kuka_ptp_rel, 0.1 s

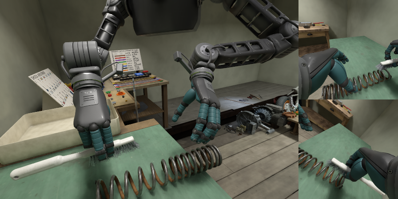R joints 39 7 -47 72 31 -60 0, 605 34 975, 0 -1 -100, 75 66 0, 11, tips 15 33 124, 23 58 125, 7 59 125, -10 43 56. L joints 7 49 -46 122 -7 -65 117, 475 186 984, 37 -42 -83, -75 -66 -1, 86, tips 15 4 124, 21 -97 126, 4 -97 126, -12 -98 122. Torso joints 523. Base. Camera 801 238 1182, -85 -39 -35, -39 92 -7

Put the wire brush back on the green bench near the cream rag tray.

R: PTP_REL {A1 -0.03, A2 0.05, A3 0.00, A4 0.07, A5 0.01, A6 -0.03, A7 0.00}
R: GRIP(0.1)
L: PTP_REL {A1 -0.38, A2 -0.46, A3 -0.22, A4 -0.97, A5 -0.81, A6 0.79, A7 0.31}
L: GRIP(85.7)
